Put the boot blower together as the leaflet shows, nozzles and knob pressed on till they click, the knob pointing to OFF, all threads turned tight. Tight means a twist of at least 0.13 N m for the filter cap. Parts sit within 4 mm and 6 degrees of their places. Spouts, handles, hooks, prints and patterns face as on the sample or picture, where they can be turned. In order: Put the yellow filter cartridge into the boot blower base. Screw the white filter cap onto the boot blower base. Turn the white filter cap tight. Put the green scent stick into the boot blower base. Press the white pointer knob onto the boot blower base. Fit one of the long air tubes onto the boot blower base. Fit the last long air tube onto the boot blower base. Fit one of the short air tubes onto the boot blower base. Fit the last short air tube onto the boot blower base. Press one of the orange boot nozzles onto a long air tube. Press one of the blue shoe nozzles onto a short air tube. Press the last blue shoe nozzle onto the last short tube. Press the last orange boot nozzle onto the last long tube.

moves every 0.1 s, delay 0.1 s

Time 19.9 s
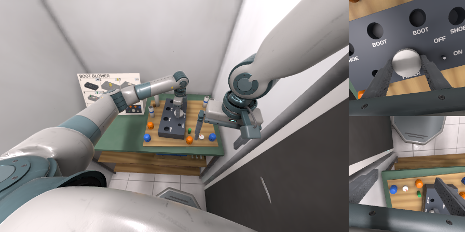C552 R535599296500600500404500526128e557455264 L506656378500600500527500596062e428595345

hold
L500496498
L500493499
hold
hold
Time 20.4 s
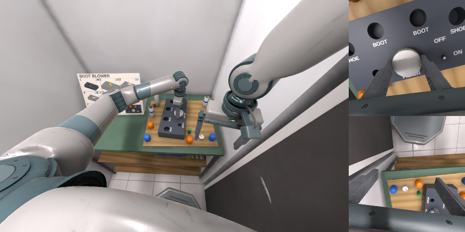C552 R535599296500600500404500526128e557455264 L506655378500600500527500596062e427595345

hold
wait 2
L501499499499500499500
L500500499
L500502499
L500505499
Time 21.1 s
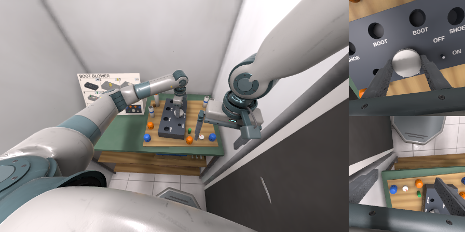C552 R535599296500600500404500526128e557455264 L506654378501600499527501596062e427595345

L500506498
L501506498
L500506498
L501505499
L500499499
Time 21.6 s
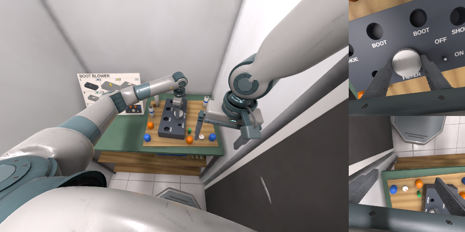C552 R535599296500600500404500526128e557455264 L505657378501600499527500596062e427596345

L501499499
hold
hold
hold
hold
L501499499500523499500
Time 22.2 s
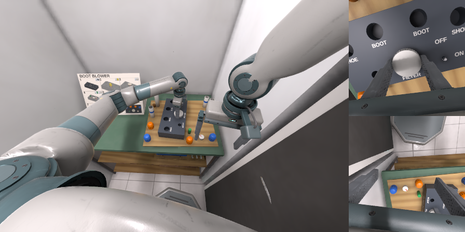C552 R535599296500600500404500526128e558455264 L505657378501600499527500596062e427596345

L501499499500546499500
L501499498501563499500
L501499498501569499500
L501499498501571498500
L501499498501572498500
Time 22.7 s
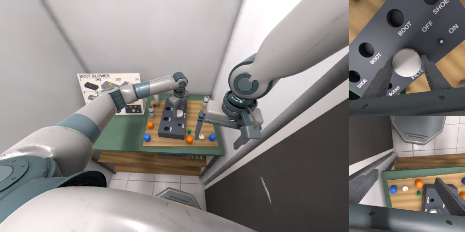C552 R535599296500600500404500526128e558455264 L505657378501600499576500565062e426592346

L501499498501572498500
L501499498501572497500
L501499498501572497500
L501499498501572497500
L501499499500573497500
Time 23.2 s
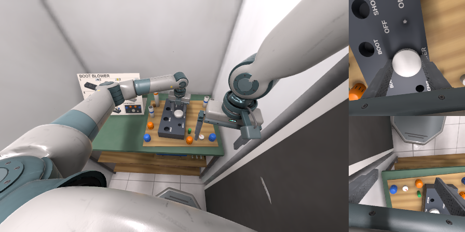C552 R534599296500600500404500526128e557455264 L505657378500600499595500468062e426586348

L501499498500573497500
L501499498500572497500
L501499498500572497500
L501499499499572498500
L501499499499570497500
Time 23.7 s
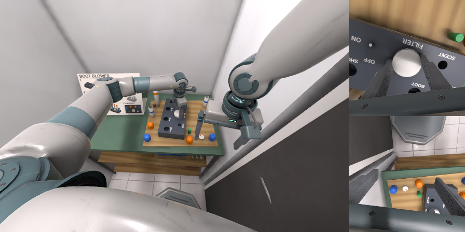C552 R535599296500600500404500526128e557455264 L505657378500600500521500402062e425582350

L501499499499557497500
L501499499499542498500
L500499499499530498500
L501499499499526499500
L501499499499524499500
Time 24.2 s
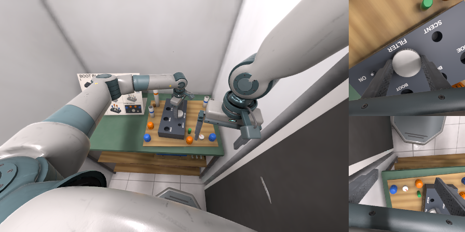C552 R535599296500600500404500526128e557455264 L505657378502600499447500415062e425579351

L501499499500526499500
L501499499500539499500
L501499499501554499500
L500499499501565498500
L501499499501570498500
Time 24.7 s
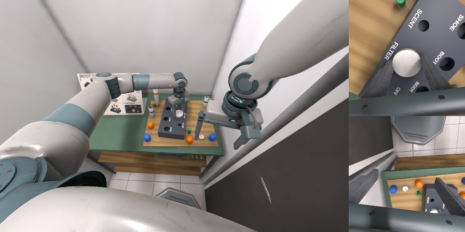C552 R535599296500600500404500526128e558455264 L506657378501600499413501450062e425577351

L501499499501572498500
L501499499501572497500
L501499499501572497500
L501499499501569496500
L501499499501556496500
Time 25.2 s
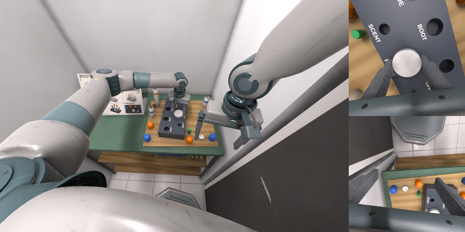C552 R535599296500600500404500526128e557455264 L505658378500600498412500547062e426574352

L501499499501539496500
L501499499500521496500
hold
L501499499499503497500
hold
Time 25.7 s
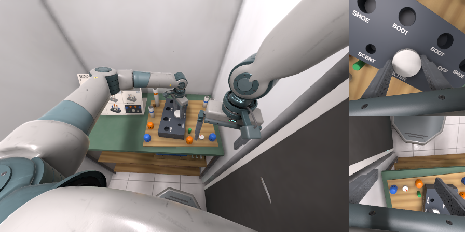C552 R535599296500600500404500526128e557455264 L505658378501600500449501586062e426573352

hold
hold
L501499499499500499510
hold
hold
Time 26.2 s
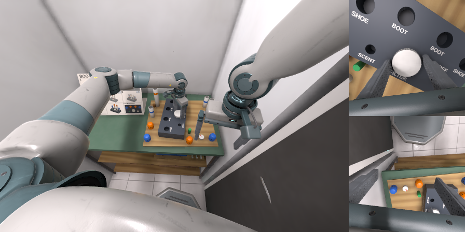C552 R535599296500600500404500526128e557455264 L505658378501600500450501587072e426573352

hold
L500499498500488500500
L501499498500468500500
L501499498500448500500
L501499499499437501500e501504499
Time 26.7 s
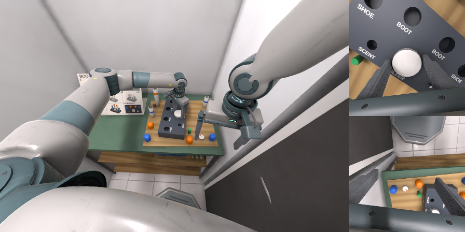C552 R535599296500600500404500526128e557455264 L506658378502600499434502575072e425573352

L500499499499433501500
L500498499499432501500
L500499499499431500500
L501499499499431500500
L500499499499431500500
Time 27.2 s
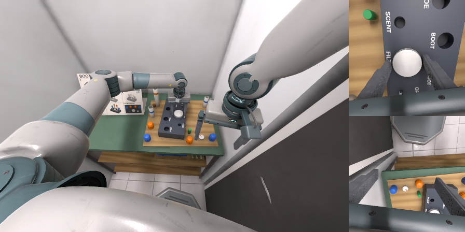C552 R534599296500600500404500526128e557455264 L506658378502600499401502489072e425575352

L500499498499432501500
L500499499499432501500
L501499499499432501500
L501499499499431501500
L501499498499431501500
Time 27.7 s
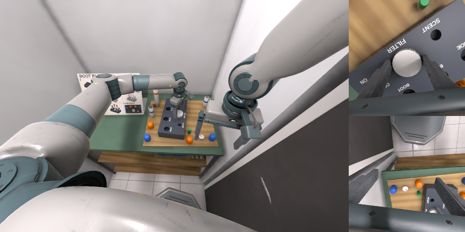C552 R535599296500600500404500526128e557455264 L505658378501600499454500411072e425579351

L500499499499431500500
L500499499499431501500
L500499499500431501500
L500499499500431501500
L500499498499432501500
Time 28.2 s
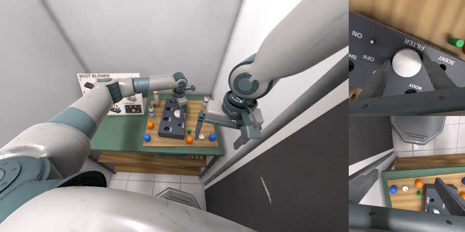C552 R535599296500600500404500526128e558455264 L506657378501600499549498413072e425583349

L500499499499432500500
L501499499499432501500
L501499499499431501500
L501499499499431501500
L500499499500431501500
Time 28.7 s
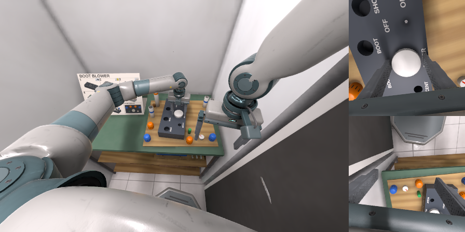C552 R535599296500600500404500526128e558455264 L506658378502600499600498492072e425588348

L500499499499431501500
L500499499499432501500
L500499499499432501500
L500499499499431501500e504511496
L500499498499431501500
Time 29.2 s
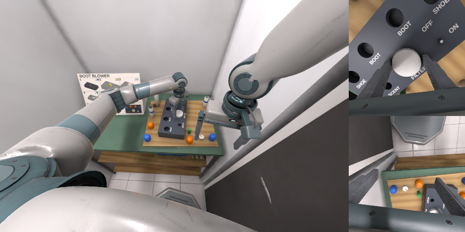C552 R535599296500600500404500526128e557455264 L506658378502600499562500579072e426594346

L500499498499431501500
L501499499499443501500
L501499499500464501500
hold
L500499499
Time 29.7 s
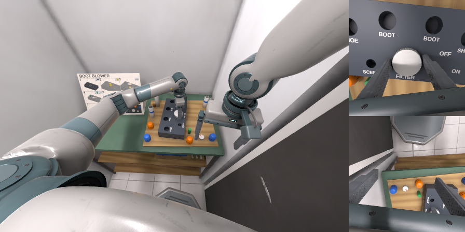C552 R535598296500600500404500526128e558455264 L506657378501600499488501599072e427598344

hold
hold
L500499499500500500484
hold
hold
hold
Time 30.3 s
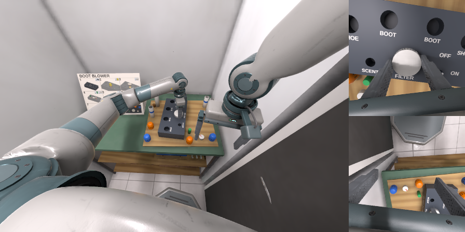C552 R535598296500600500404500526128e558455264 L506658378501600499485501599062e428599344

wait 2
L500499499500523499500
L500499498501546499500
L500499499501564499500
L500499499501570499500
L501499499501572499500
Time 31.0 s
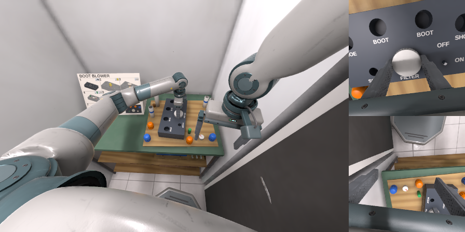C552 R534598296500600500404500526128e557455264 L505658378501600499525501597062e427596345

L500499499501572498500
L501499499501572498500
L501499499501572498500
L501499499501572497500
L501499499501572497500
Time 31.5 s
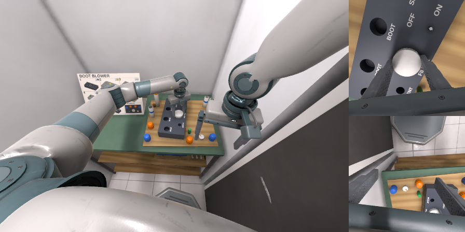C552 R535598296500600500404500526128e557455264 L505658378499600498596501529062e427590348

L501499499501572497500
L501499499501572496500
L501499499500572496500
L501499499500572496500
L502499499499572497500
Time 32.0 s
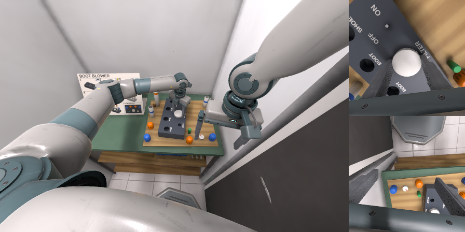C552 R535598296500600500404500526128e557455264 L505658378499600500574501432062e426584349

L502499499499570497500
L501499499499557497500
L501499499498542497500
L501499499498531498500
L501499499498526498500
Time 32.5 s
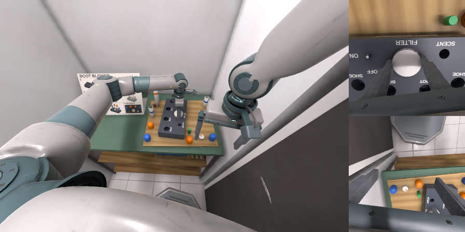C552 R535598296500600500404500526128e558455264 L505658378500600501494501400062e425581350

L502499498498525499500
L501499498498527499500
L501499498499539499500
L501499498499551499500
L501499498499550499500
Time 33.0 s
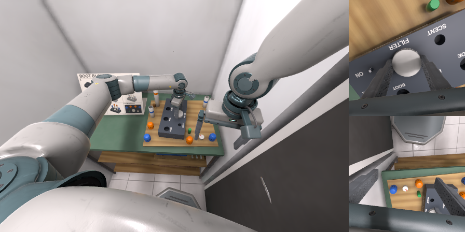C552 R535598296500600500404500526128e558455264 L505658378501600500454501411062e425579351

L501499498499540499500
L501499498499530499500
L501499498499526499500
L501499498499525499500
L501499498499525499500
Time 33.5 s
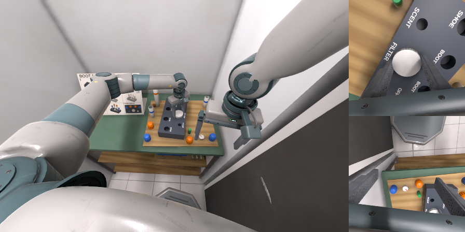C552 R535598296500600500404500526128e558455264 L505658378501600500413501450062e425577351

L501499498500530499500
L501499498500536499500
L501499498500533499500
L500499499500497500500
hold
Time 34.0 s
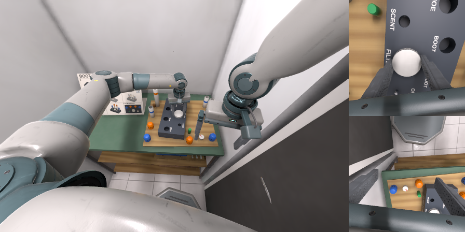C552 R535598296500600500404500526128e558455264 L505658378501600499400501491062e425576351

hold
hold
hold
L500499499500504500500
L500499499500509500500
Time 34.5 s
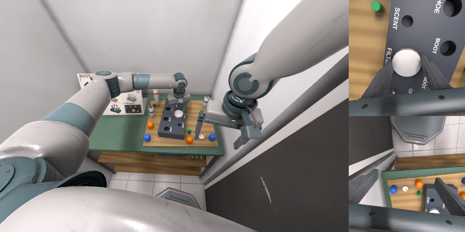C552 R535598296500600500404500526128e557455264 L505658378501600499402501479062e425576351

L500499499500514500500
L500499499500515500500
L500499499500513500500
L500499499500509500500
L500499499500507500500
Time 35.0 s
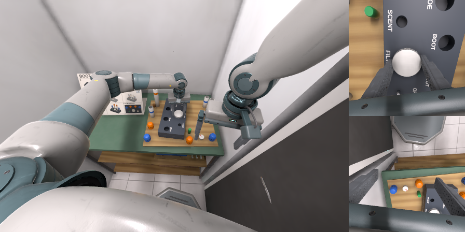C552 R535598296500600500404500526128e557455264 L505658378501600499400501495062e425576351

L500499499500500500500
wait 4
L500499499500500500513
hold
hold
hold
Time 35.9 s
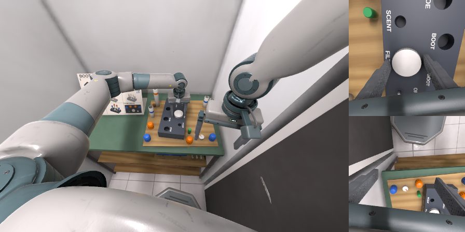C552 R535598296500600500404500526128e558455264 L505658378501600499400501496075e425576351

L501490498
L501481498500498499500
L503470498499487495500
L505466497498474490500
L509467490496464486500
L514475479493460484466
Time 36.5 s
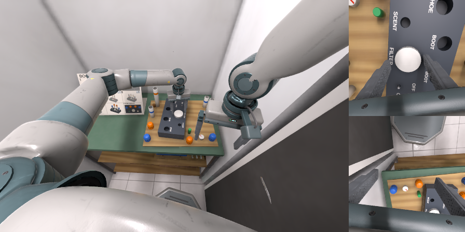C552 R534598296500600500404500526128e557455264 L506651378506600499402506484075e422573352

L519491468491460484500
L524506459489460483500
L526516455487460484500
L526519454485460484500
L525518456483461484500
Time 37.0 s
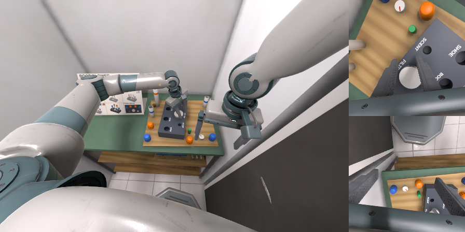C552 R535598296500600500404500526128e558455264 L514648366530595497430520432041e411580347

L523517461481462484500
L518517470480463484500
L514516479479466485500
L508512488485476489500
L504506494491487494500
